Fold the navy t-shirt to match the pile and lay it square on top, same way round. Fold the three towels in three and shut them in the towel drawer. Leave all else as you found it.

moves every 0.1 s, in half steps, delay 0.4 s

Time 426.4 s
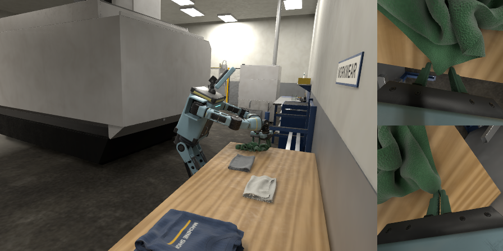C512 R682658759534594503586468540005e594600724 L663671805500600500411500546037e647604878

hold
hold
L500506502502500500494
hold
hold
L500506502500500500493
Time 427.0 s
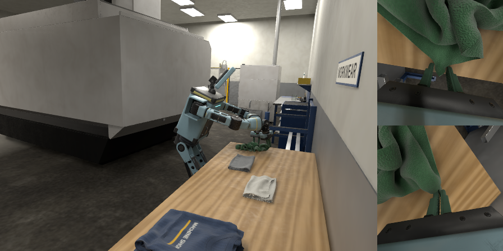C512 R682658760534594503586468540005e594600724 L663671805500600499411500546031e647604878

hold
hold
hold
L500506502502500500494
hold
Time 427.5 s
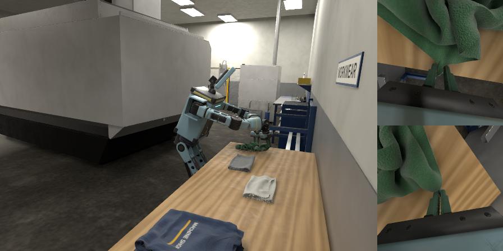C512 R682658759534594503586468540005e594600724 L663671805500600499411500546018e647604878

hold
L498506502500500500493
L498506502500500500493
hold
hold
hold
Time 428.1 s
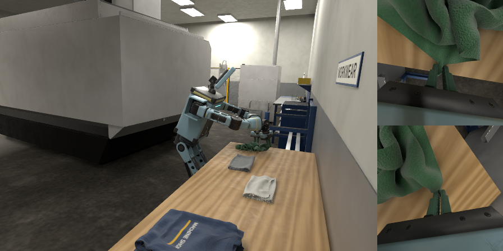C512 R682658759534594503586468540005e594600724 L663671805500600500411500546013e647604878

L500506502502500500490
hold
hold
hold
hold
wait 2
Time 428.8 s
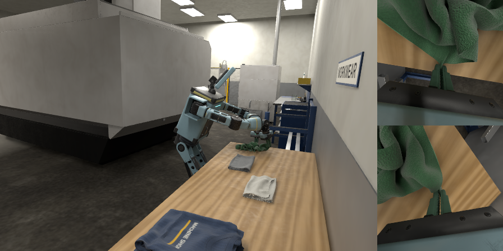C512 R682658759534594503586468540005e594600724 L663671805500600500411500546004e647604878

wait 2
R501490496502508500500 L498494500
R499480490504514501500 L498482500500504500500
R496472487504516502500 L498470498
R494470487502518502500 L498464498500504500500
R492466485502518502500 L499462496502504500500
R492464483502518502500 L501458496502506500500
R491460479502520500500 L503452492499510496500e508472499
R487456478500524500500e495476473 L503446492497512492500
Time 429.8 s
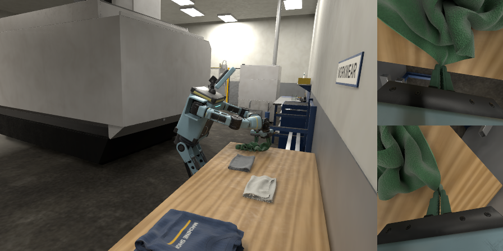C512 R681653757533594501590468530005e594599722 L663667805500600499412500548004e647603879

R483450474500526500500e496472471 L503438490497514492500
R481446471500526500500e493474473 L505432489497516492500
R482440467500526498500e491472473 L508428487497516492500
R480440469500526498500 L508428487499514492500
R480440469500526500500 L508426485497514490500
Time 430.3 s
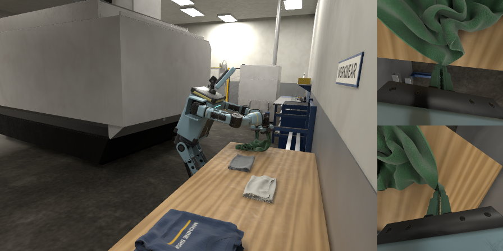C512 R678642752533594496594468512005e593594717 L664654803504600499416504555004e649596878

R480440469500526500500 L506428485497514490500
R480440471501522496500 L506430485498514488500
R480442471501516492500 L508430485498514486500
R479442473503514490500 L506432485498512484500
R479440473503514490500 L506432485498512484500
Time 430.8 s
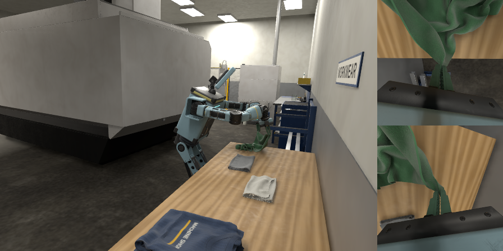C512 R673626744532594488593467488005e591587709 L666634799513599495426513566004e651587877

R477440473501512490500 L506432483498514486500e502460488
R477440473501512490500 L506432483498514486500e501458490
R479440473504514488500 L506432483498512484500
R477440475503514490500 L506432485498512484500
R479438477503514490500e482470480 L508430483496512483500
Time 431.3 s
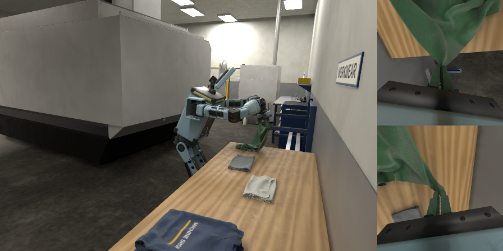C512 R667609736538591484587459473005e587581701 L668615795525596490437524574004e652579874

R480440479503514490500e482468482 L506432485498512484500
R482440482503514490500 L506434485498514484500
R484438482501514490500 L506434485498512486500
R486440484501510490500 L506436487498510486500
R488440486499506490500 L506434487498508486500
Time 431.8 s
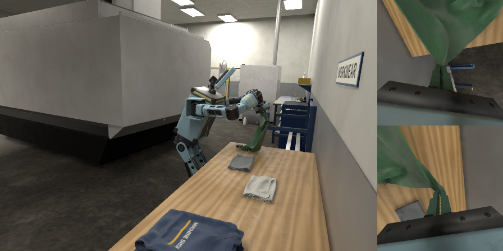C512 R660592729544588481579452461005e582574694 L670596790538591485450534580004e652568871

R488440486499504490500e483456490 L506434487498504488500
R487438488499504490500e477452487 L505436489500504488500
R485438488499504490500e481458492 L504436488500506488500
R487438488499504490500e485470494 L504436488498506488500
R489438489499506490500 L505436489498504488500
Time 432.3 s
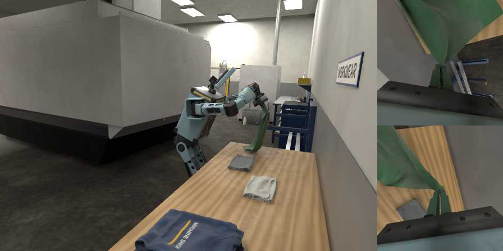C512 R656576725551583478570445454005e578567691 L672578786548585479463541583004e651560868

R489438491499506490500e484462498 L505438489500504488500
R489438491499504490500e478452499 L505438491500506488500e493480491
R489438491499504490500e482460502 L503438490500506488500e487466488
R491438493499504490500e489468505 L503438490500504488500e485464490
R493440495499506490500 L505440491498504488500e485466488
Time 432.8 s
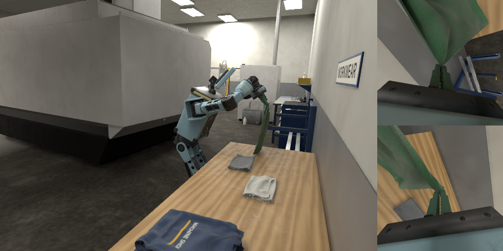C512 R653559722558578475562438451005e574557690 L673560783556579476471546584004e648551864

R492434497499506490500 L505436491498506488500
R494444497499504492500 L505444493499504490500
R496462499499502494500 L503464494499502492500
hold
hold
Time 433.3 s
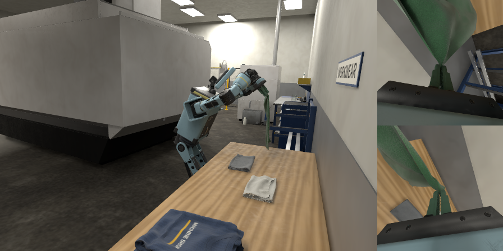C512 R650542720564572472554433449005e570546690 L675543780563572472480550585004e645542861

R502500500500500500495
R500500500
hold
hold
hold
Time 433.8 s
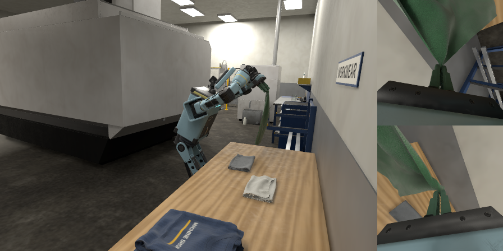C512 R649535720566570471551431449005e569543692 L675537779566569471484551585003e643538859

hold
hold
hold
hold
hold
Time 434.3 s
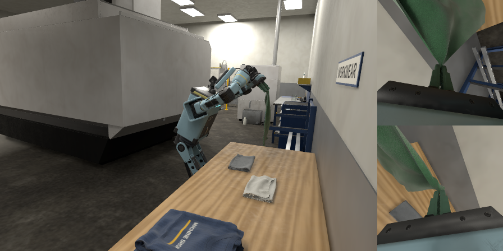C512 R649535720566570471551431449003e569543692 L675537779566569471484551585003e643538859

hold
hold
hold
hold
hold
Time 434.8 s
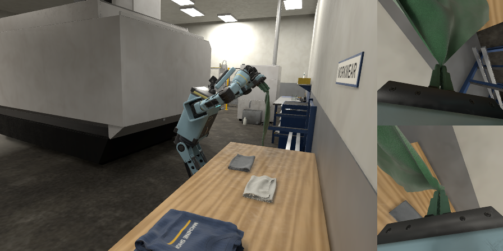C512 R649535720566570471551431449003e569543692 L675537779566569471484551585003e643538859

hold
hold
hold
hold
hold
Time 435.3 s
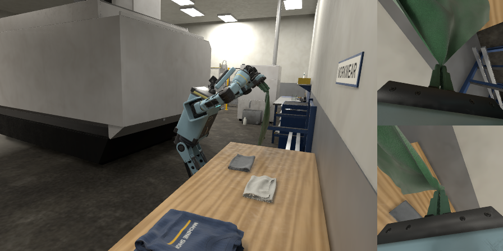C512 R649535720566570471551431449003e569543692 L675537779566569471484551585003e643538859

hold
hold
hold
hold
hold
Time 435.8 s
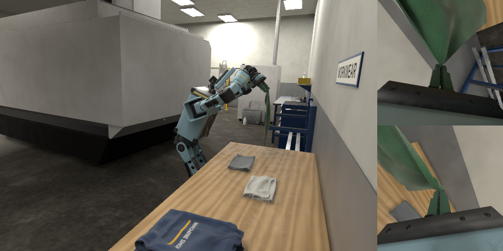C512 R649535720566570471551431449003e569543692 L675537779566569471484551585003e643538859

hold
hold
R519508490 L519508492
R537518481498500498500 L538518485
R545524476 L547524480
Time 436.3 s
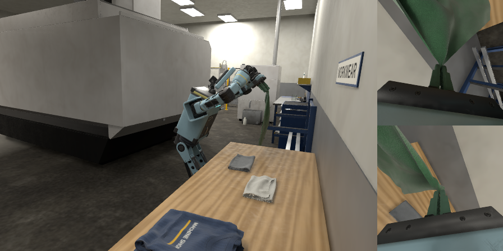C512 R649535720566570471551431449003e569543692 L675537779566569471484551585003e643538859

R543522477 L545522480
R539518481 L540518483498502498500
R535518482498500498500 L536518484
R533520482 L534518486498500498500
R531520482 L534518488
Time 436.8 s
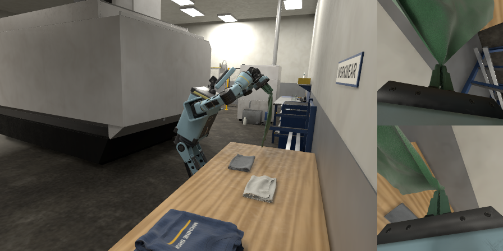C512 R657539716566569471551430449003e571545692 L683540775566570471483551585004e644541857

R528518483501502496500 L532518488501500496500
R528518485 L530518490
R526518485498500498500 L530520490
R526518487e504504502 L530520490498500498500
R526520487498500498500 L527520491
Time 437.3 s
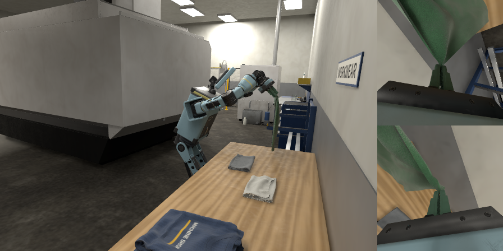C512 R666544711567569471550430449003e575549694 L693546771567568470485552584004e646544854

R524518487 L525516493
R520518488498502498500 L523518493500500498500
R516514488 L519514494
R511512491 L512512498498500498500
R507510495 L508510499
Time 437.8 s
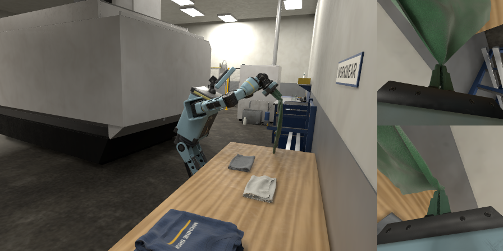C512 R674549708568567471549429450003e576551695 L700551768568567470486552584004e646547851

R502508496 L506506503500498498500
R498506498 L502504502
L500504502
R499502496 L500504502
R498504498 L502504502
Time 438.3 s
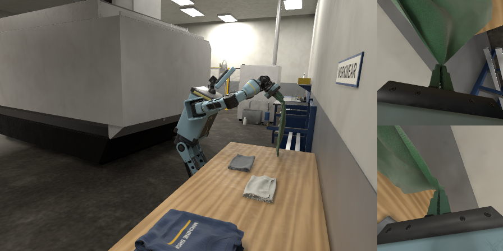C512 R678553706569566470548428450003e578553695 L704555767568566469486553584004e647550850

R498506498 L502504502
R496508499 L498508504
R492512499 L493512505
R486518502 L489518509
R481524504 L485524510
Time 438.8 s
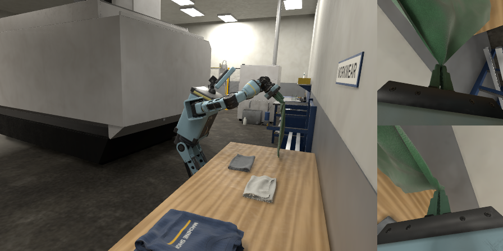C512 R678554706569566470548428450003e578554695 L704556766569566470486553584004e647551850

R477528507 L482528512e507508525
R475530507e483518478 L480530514
R475532509e479514477 L476530515
R473526509 L474524515
R471534508501500504500 L476534515502500502500
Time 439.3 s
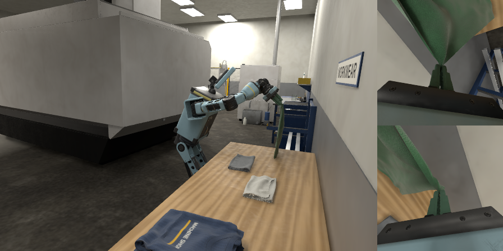C512 R675559708569566470548428450003e576557692 L701561768569566469486553584004e649553853

R471530508501500506500 L474530515503500504500
R466530512503502506500 L470530516503498506500
R462532513503502508500 L467530518503498506500
R462530513503502508500 L465532520505500509500
R460532513503502508500 L463532521505500509500
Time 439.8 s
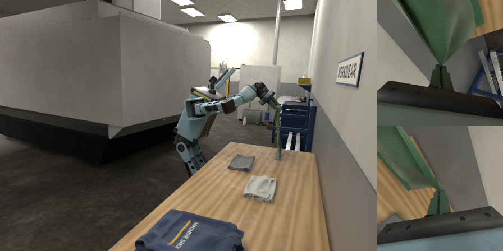C512 R668567710568567471549429450003e572561687 L694569771568567469486553584004e650556859

R460534515503502508500 L463532521505500507500
R458534515503500508500 L463532519505500507500
R458532515503500508500 L463534519503498506500
R460534513503502508500 L461534519503498508500
R460536515503502510500 L463536521505500509500
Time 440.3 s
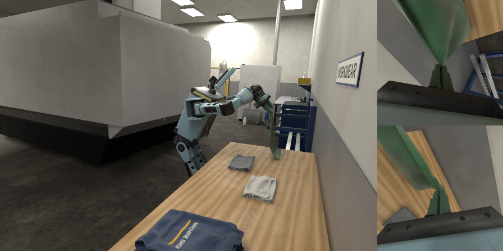C512 R658576715563572473553433447003e569565684 L685578775563572472482549585004e651559863

R460536515504502513500e491506493 L465536522507500511500
R460536513504500513500e489506493 L463538519507498511500
R460538513504500513500e491512493 L463538519507498511500
R458540515504502513500e489512491 L463540519506500513500
R458540515504502515500 L463540519506500513500
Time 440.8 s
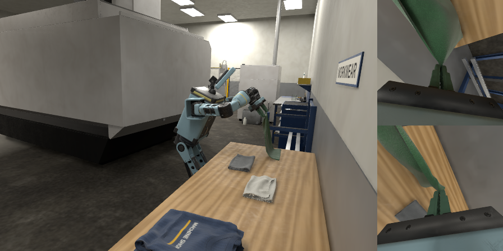C512 R648585719558578475558439446003e566569681 L674587780557578474479545587004e652563867

R460538515504500515500 L463538521507498511500
R460540515506500513500 L463540519509498511500
R460540513504502513500 L463540519509500511500
R460540513504502513500 L463540519506500513500
R462540513504500513500 L465540520506500513500
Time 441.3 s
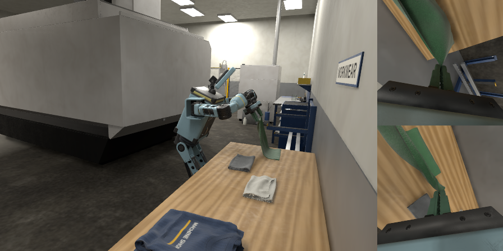C512 R638596724549584479564448443003e564572679 L664597784549584477475539589004e652567869

R462538513504500515500 L467538518507498511500
R462538511504500515500 L467538518509498511500
R464538512504500515500 L467538518508500513500
R464538514506500515500 L467538518508500513500
R466536512506502515500 L469538518506498513500
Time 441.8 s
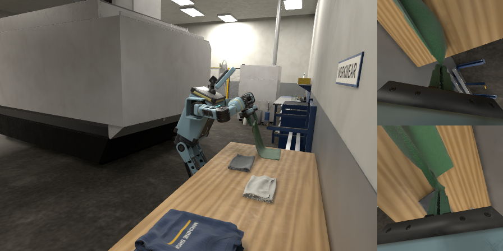C512 R628606728540590483569458441003e562577677 L654608788539590482471531591004e652572870

R466536512504502515500 L470538516506500513500
R466536512504500515500 L470538516508500513500e499512504
R466538512504500515500 L472538517508500513500
R466538510504500515500 L472536517508500513500
R466538510506500515500 L472536517508500513500
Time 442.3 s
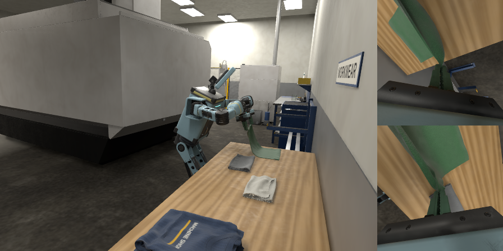C512 R619616732529595488573470438003e561582677 L645618792528595487467523592004e652577871

R468534510506500515500 L472536517506500513500
R468534510504500515500 L472536515506498513500
R472532511504500513500 L474534515508498513500
R481522506503500508500 L485522510
hold
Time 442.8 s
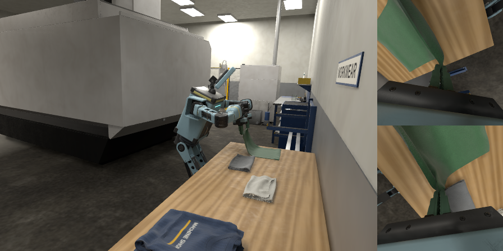C512 R611626735517598493576483437003e559587677 L638628796517598492466513593004e652582872

hold
hold
hold
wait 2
R501510496501504506500 L503510504503500504500
R504522497503508508500 L508520503505500507500
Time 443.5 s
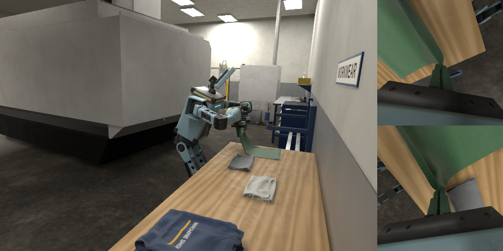C512 R607632737510599496577490437003e558590677 L633633798510599495464508593004e652586872

R506526497503508508500e504506502 L510526503505500509500
R507524495501508508500 L510526503505500509500
R507522495503510508500 L510524503505500509500
R504522497503510508500 L510522503505500507500
R502514496501506506500 L506514503
hold
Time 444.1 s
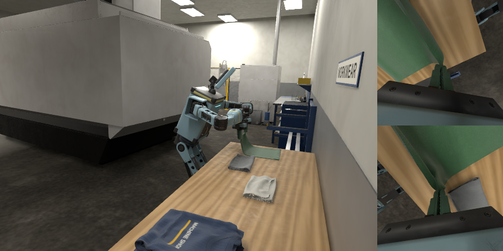C512 R608636737505600498574495433003e559592677 L635638797504600497464504593004e651588872

R496500498
R496500498
hold
hold
hold
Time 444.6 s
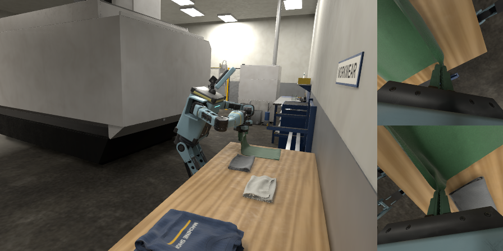C512 R610640737501600500571500429003e560594678 L636641797500600499464501593004e651591872

B501500500
B503500500
B506499500
B508499500
B509499500
B509499501
B509499501
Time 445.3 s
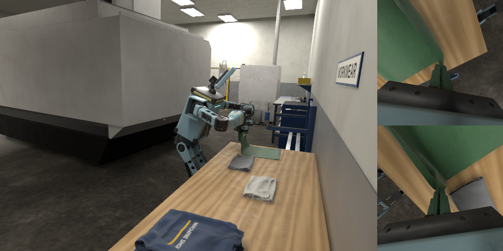C512 R610640737501600500571500429003e560594678 L637641797501600499464502593004e651591872

B508499500
B507500500
B506500500
hold
hold
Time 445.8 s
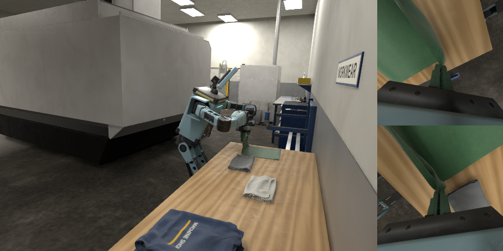C512 R615640734501600500571500429003e564594675 L641641795500600499464502593004e655591870

hold
hold
hold
hold
R500500500500500500500 L500500500500500500500
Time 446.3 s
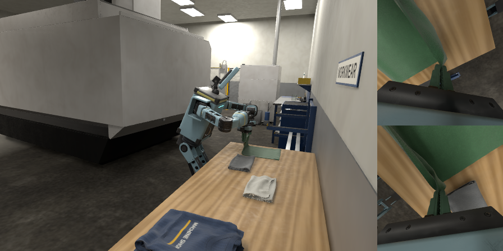C512 R616640733501600500571500429003e567594674 L643641794500600499464501593004e658591869

hold
hold
hold
hold
hold
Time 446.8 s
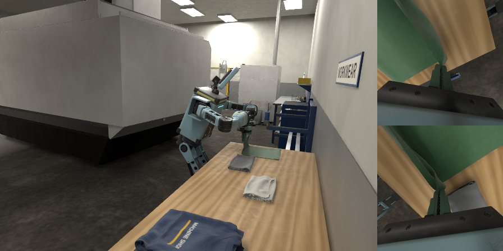C512 R616640733501600501571500430003e566594674 L643642793500600498464502593004e658591869

hold
hold
hold
hold
R500500500500500500500 L500500500500500500500
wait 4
R509500495501502508500 L510502499
R519502490504504515500 L523504497504500501500
R526506489506506517500 L529506496
R526508489506506519500 L529508496
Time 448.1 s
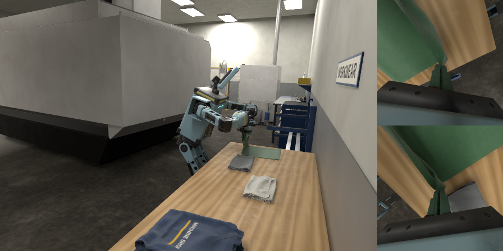C512 R617640733502600501571499430003e566594674 L643642793500600497464503593004e657591869

R526508487506504519500 L529512496504500499500
R526510487506504519500 L531514494
R528514485505504521500 L535518492
R530518484507504525500 L539524491502500500500
R532522484507504525500 L542530489
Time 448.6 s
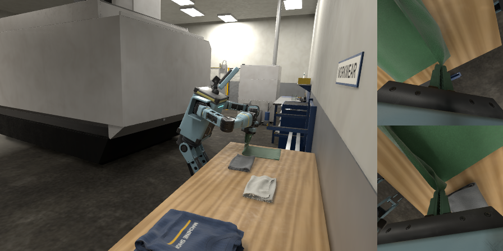C512 R622641731488599506568513427003e571595677 L649643792500600499464501593004e658591868

R532526484507504525500e540496535 L542534489
R530528484507504525500e542488538 L537536491
R526524483507504525500e541494542 L533534492
R520524486505506523500e537498541 L527532493
R518522488503506521500e535494541 L523530495
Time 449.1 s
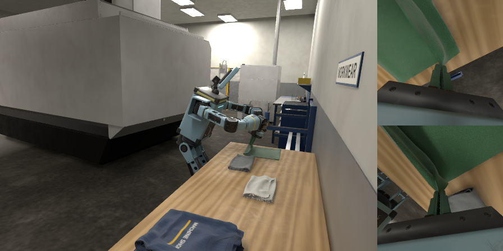C512 R631646728468594514560532427003e579596684 L659649789500600500464500593004e657593865

R514520488502504518500 L520528499
R511520489500504518500 L520528499502500500500
R511520489500506518500 L518526498
R509522489502504518500 L516526500
R503518492502504516500 L512524502
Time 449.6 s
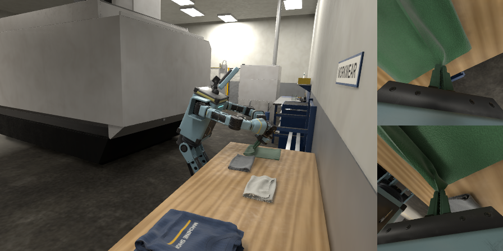C512 R637652726450584522548548427003e590595695 L666658786500600499464501593004e657596861

R497518496500504516500 L508520503
R499512494498502514500e530502580 L506516503
Re521496557
hold
hold
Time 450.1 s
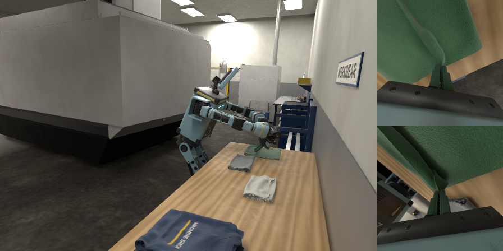C512 R640657725439575528537557427003e598598710 L669664784500600499464501593004e656599859

R497500494500500500500
hold
hold
L503502506
R499500494498500502510
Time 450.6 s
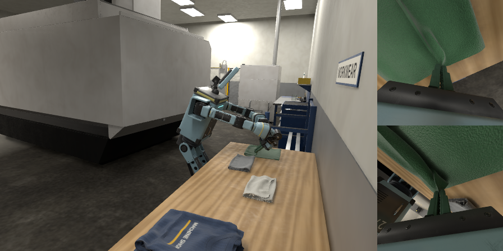C512 R640658725436572528534559426003e602598721 L670666784500600499464501593004e656600859

R499502494498500500506
R498502498498498498505
R500500498497498496500
R502500498499500496511
R502500496498500498500 L500502498
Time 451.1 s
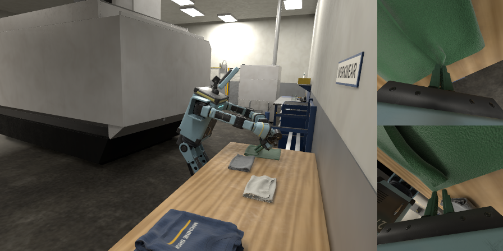C512 R640658724437572528533558426013e602598720 L670666785500600500464500593003e656600859

R505498495497500494505
R507492493496498485500
R509484491496496481505
R511476491497494479500
R511474491497492477503 L500502502502500500510
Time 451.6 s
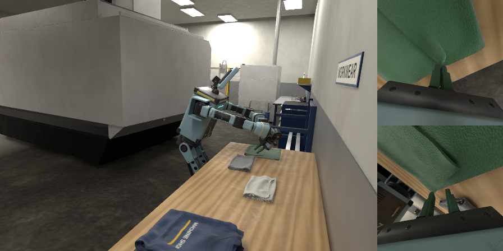C512 R641658723439575526536556425031e600597715 L670666785500600500464500593003e656600859

R509476493499486476500e480466455
R507480495501480476503 L500502500500500500514
R507480495501476476500
R508484497501476476504 L500502500500500500513
R508484497503476476500 L502500500
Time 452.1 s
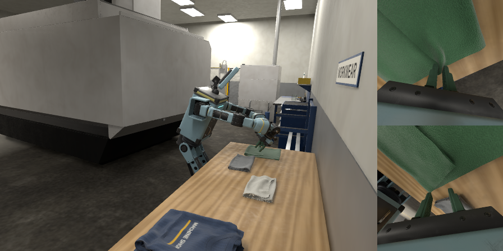C512 R643653721453586520550545426039e595590701 L670666785500600501464499593014e656600859

R508486497503476478500 L502498500500500500503
R506488497500476482500 L502494500
R506490499500476486505 L504488501500500500504
R508490499500474486500 L506480501
R508492499500474486503 L506474501500500500503
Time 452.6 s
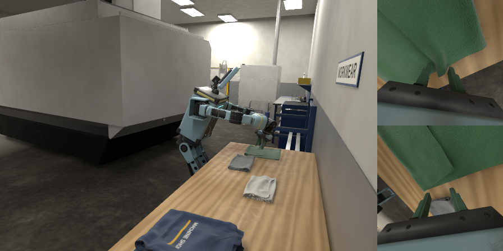C512 R645648720470595512574531440046e589584692 L670667785500600501464500593043e656600858

R508494501502474486500e491488489 L506472499
R508496501502474486500 L508470499
R510498501500474488500 L514470500
R514498502498472488500 L519468496500500500503
R518500504496470487500 L521470495e505476491
